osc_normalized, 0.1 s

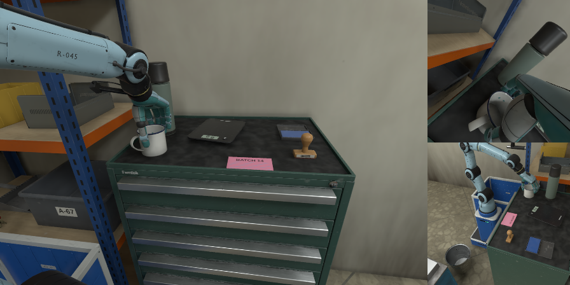R 285 428 56, 0 0 -100, -13 99 0, 75, tips 18 11 148, 25 103 149, 5 104 149, -15 100 145, -32 102 130. Camera 594 -174 324, -16 89 -42, 99 15 -4

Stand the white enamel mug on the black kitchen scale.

[0.001, 0.000, 0.017, 0.000, 0.000, 0.000, -0.04, -0.006, 0.013, -0.001, 0.001, -0.019, -0.004, 0.000, -0.013, -0.001, 0.000, -0.015, 0.000, 0.001, -0.015, 0.001]
